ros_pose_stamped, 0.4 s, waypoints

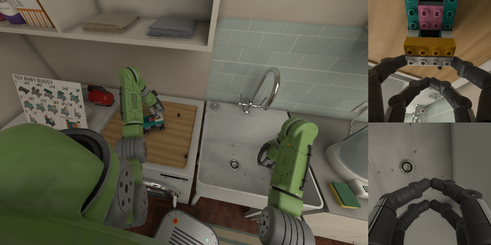R 511 -181 67, 0 0 -100, -99 -13 0, 0, tips 18 -5 146, 18 8 146, -18 7 146, -18 -6 146. L 531 404 132, 28 -28 -92, 71 70 -1, 57, tips 18 35 146, 18 -37 146, -18 -4 146, -18 6 146. Base. Camera 102 56 683, 58 26 -77, 43 -90 1
right_pose: {position: {x: 0.5108, y: -0.1806, z: 0.0669}, orientation: {x: -0.753, y: 0.658, z: 0.000, w: 0.000}}
right_gripper: {position: 0.0000}
right_thumb: {thumb_x: 0.0182, thumb_y: -0.0052, thumb_z: 0.1463}
right_index: {index_x: 0.0184, index_y: 0.0078, index_z: 0.1462}
right_middle: {middle_x: -0.0184, middle_y: 0.0066, middle_z: 0.1458}
right_ring: {ring_x: -0.0184, ring_y: -0.0064, ring_z: 0.1458}
left_pose: {position: {x: 0.5307, y: 0.4041, z: 0.1323}, orientation: {x: 0.376, y: 0.904, z: -0.080, w: 0.186}}
left_gripper: {position: 0.0566}
left_thumb: {thumb_x: 0.0179, thumb_y: 0.0354, thumb_z: 0.1459}
left_index: {index_x: 0.0184, index_y: -0.0372, index_z: 0.1462}
left_middle: {middle_x: -0.0184, middle_y: -0.0036, middle_z: 0.1460}
left_ring: {ring_x: -0.0184, ring_y: 0.0056, ring_z: 0.1457}
base: {forward: 0.0000, left: 0.0000, turn_left: 0.000}

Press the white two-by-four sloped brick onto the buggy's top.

right_pose: {position: {x: 0.5107, y: -0.1807, z: 0.0671}, orientation: {x: -0.753, y: 0.658, z: 0.000, w: 0.000}}
right_thumb: {thumb_x: 0.0182, thumb_y: -0.0031, thumb_z: 0.1453}
right_index: {index_x: 0.0184, index_y: 0.0040, index_z: 0.1451}
right_middle: {middle_x: -0.0184, middle_y: 0.0033, middle_z: 0.1439}
right_ring: {ring_x: -0.0184, ring_y: -0.0027, ring_z: 0.1442}
left_pose: {position: {x: 0.5305, y: 0.4037, z: 0.1194}, orientation: {x: 0.376, y: 0.904, z: -0.081, w: 0.185}}
left_gripper: {position: 0.0417}
left_thumb: {thumb_x: 0.0181, thumb_y: 0.0034, thumb_z: 0.1352}
left_index: {index_x: 0.0184, index_y: 0.0090, index_z: 0.1284}
left_middle: {middle_x: -0.0184, middle_y: 0.0355, middle_z: 0.1156}
left_ring: {ring_x: -0.0184, ring_y: -0.0325, ring_z: 0.1172}
base: {forward: -0.0002, left: 0.0002, turn_left: 0.000}
